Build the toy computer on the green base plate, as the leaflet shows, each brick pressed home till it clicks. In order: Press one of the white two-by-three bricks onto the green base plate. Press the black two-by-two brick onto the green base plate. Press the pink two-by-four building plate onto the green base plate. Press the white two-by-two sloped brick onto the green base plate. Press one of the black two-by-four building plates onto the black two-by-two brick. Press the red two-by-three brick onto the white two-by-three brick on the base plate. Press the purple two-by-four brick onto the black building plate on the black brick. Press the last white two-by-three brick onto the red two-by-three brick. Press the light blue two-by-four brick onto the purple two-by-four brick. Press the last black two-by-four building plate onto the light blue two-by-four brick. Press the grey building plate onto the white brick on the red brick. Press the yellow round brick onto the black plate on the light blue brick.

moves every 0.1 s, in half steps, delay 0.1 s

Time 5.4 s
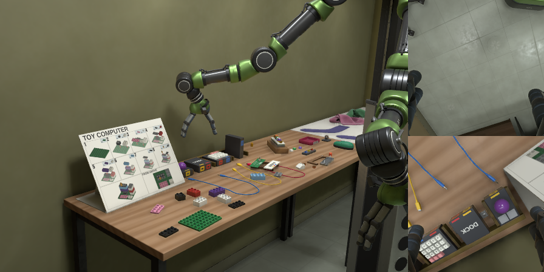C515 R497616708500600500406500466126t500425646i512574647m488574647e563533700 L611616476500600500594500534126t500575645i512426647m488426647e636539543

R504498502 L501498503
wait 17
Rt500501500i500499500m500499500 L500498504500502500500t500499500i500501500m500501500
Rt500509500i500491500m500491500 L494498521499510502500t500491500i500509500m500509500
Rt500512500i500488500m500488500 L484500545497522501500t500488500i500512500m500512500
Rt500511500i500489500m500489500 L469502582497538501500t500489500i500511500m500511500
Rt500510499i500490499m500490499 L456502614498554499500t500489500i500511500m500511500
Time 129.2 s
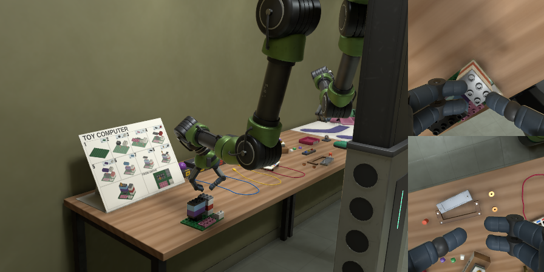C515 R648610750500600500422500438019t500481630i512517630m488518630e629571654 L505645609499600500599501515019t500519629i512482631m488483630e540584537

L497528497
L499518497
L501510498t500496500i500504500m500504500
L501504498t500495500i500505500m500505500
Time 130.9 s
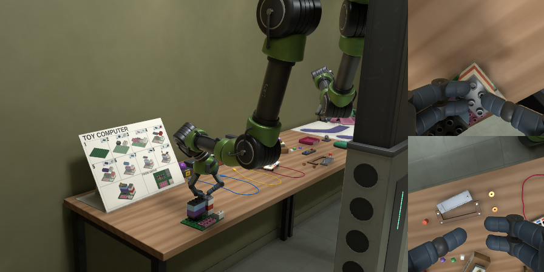C515 R649610750500600500422500438019t500481630i512517630m488518630e629571654 L504649609499600501599500515011t500514627i512485630m488485629e539584538

L499534491
hold
hold
hold
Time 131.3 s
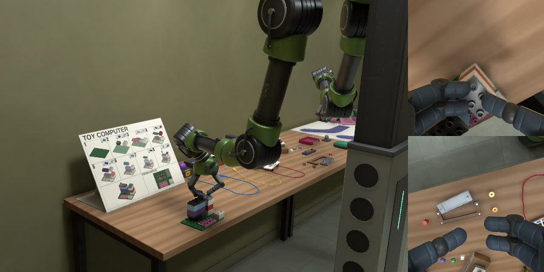C515 R649610750500600500422500438019t500481630i512517630m488518630e629571654 L504650609499600501599500515012t500515625i512486628m488485628e539584538

Rt500499500i500501501m500501501 L501530492498500499500
Rt500493507i500507507m500507507
Rt500475516i500524516m500524516
Rt500456517i500543517m500543517
Rt500455510i500548509m500548509
hold
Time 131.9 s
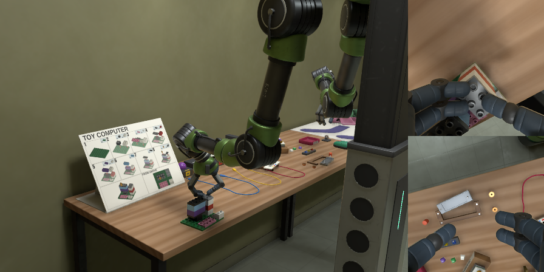C515 R649610750500600500422500438080t500450647i512548648m488548648e629571654 L504650609499600501599500514012t500515625i512486628m488485628e539584538

Rt500484498i500518498m500518498
Rt500492498
hold
Rt500503499i500496500m500496500 Lt500496501i500504500m500504500
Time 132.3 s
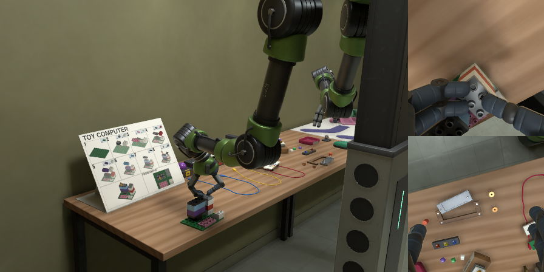C515 R649610750500600500422500438126t500426646i512574647m488574647e629571654 L504650609499600501599500514012t500515625i512486628m488485628e539584538

Rt500512500i500488500m500488500 L500520494t500499500i500501500m500501500
L502512494t500501500i500501500m500501500
Rt500511499i500490499m500490499 L502504496t500501500i500500501m500500501
Rt500510499i500490499m500490499 L503496499t500500501i500500501m500500501
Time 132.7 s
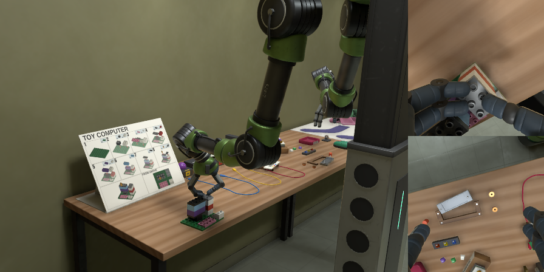C515 R648610750500600500422500438109t500436646i512563647m488563647e629571654 L504650609499600501599500515012t500515624i512486628m488485628e539584538

Rt500511500i500490500m500489500 L503492499
Rt500512500i500489500m500489500 L503490499
Rt500512500i500488500m500488500 L502476496
Rt500512500i500489500m500489500 L501464498t500501502i500498501m500498501
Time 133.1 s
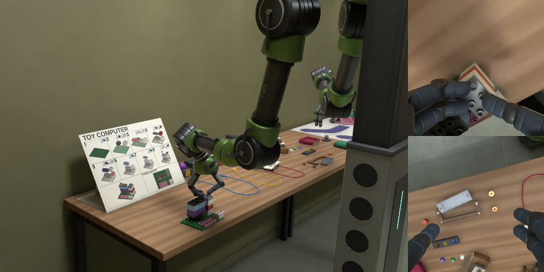C515 R648610750500600500422500438084t500449646i512551647m488551647e629571654 L504649609500600500599500515013t500515625i512485629m488485629e540584538

Rt500512500i500488500m500488500 L496454498504500502500t500502502
R499498497t500512500i500488500m500488500 L494454500506500502500t500503503i500497501m500498501
Rt500512500i500488500m500488500 L494466498i500498501m500498501
Rt500512500i500488500m500488500 Lt500502502
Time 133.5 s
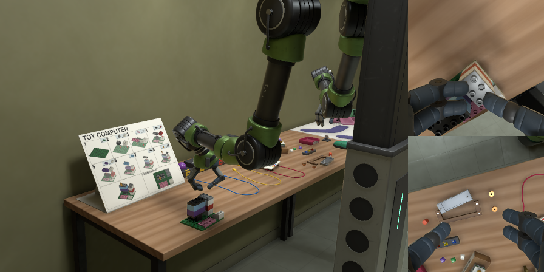C515 R648610750500600500422500438056t500463646i512537647m488537647e629571654 L504642609499600502599501515016t500517628i512483629m488484629e540584537

Rt500512500i500488500m500488500 L499494497i500499501m500499501
Rt500511500i500488500m500488500 Lt500501501
Rt500503499i500498499m500498499
Rt500506498i500495499m500495499
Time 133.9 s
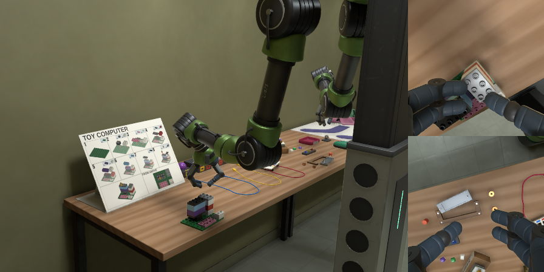C515 R648610750500600500422500438029t500477646i512524647m488524647e629571654 L503640609499600503599501515019t500518629i512482630m488482630e540584537

Rt500501500i500499500m500499500
Rt500505499i500495499m500495499
Rt500508498i500493498m500493498 B501496504
Rt500499500i500500501m500500501 B502487512
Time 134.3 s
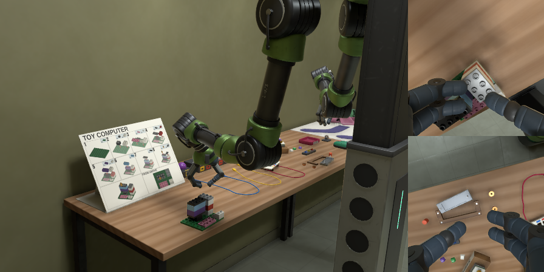C515 R648610750500600500422500438023t500480645i512521646m488521646e629571655 L503640609499600503599501515019t500519629i512482630m488482630e540584537

Rt500501500i500498500m500498500 B504477521
Rt500496502i500501501m500501501 B506467530
Rt500501501i500499500m500499500 B508459537
Rt500506499i500496499m500496499 B509451544
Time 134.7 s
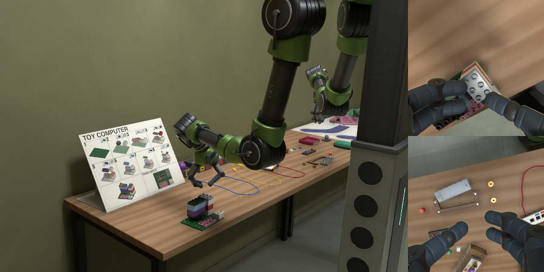C515 R639609761500600500426500433021t500481645i512519646m488519646e627571667 L505640611499600503598501521019t500519629i512482630m488482630e548584543

Rt500499500i500500501m500500501 B511446549
B512442554
Ri500502501m500502501 B513440556
Rt500498501 B513439557
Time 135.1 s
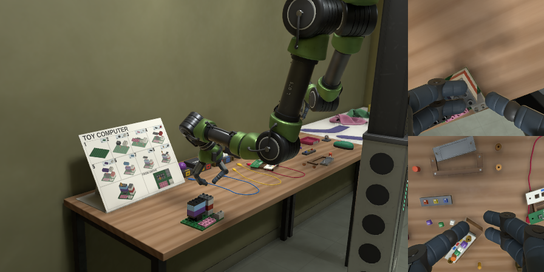C515 R620610785500600500437500423020t500481645i512519647m488519647e620571691 L509640617498600502594501535019t500519629i512482630m488482630e561584556

B513440556
B512442554
B511446550
B510452544
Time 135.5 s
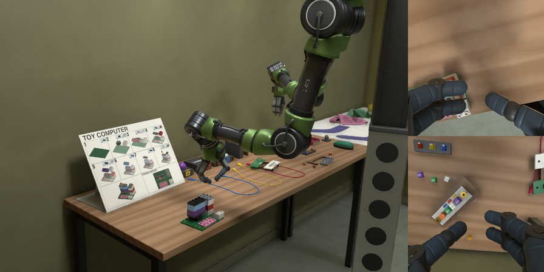C515 R594610807500600500450500413022t500480646i512519647m488519647e610571713 L511640623498600502587501550019t500519629i512482630m488482630e573584571

B508460537
B506468530
B504477522
B502487512
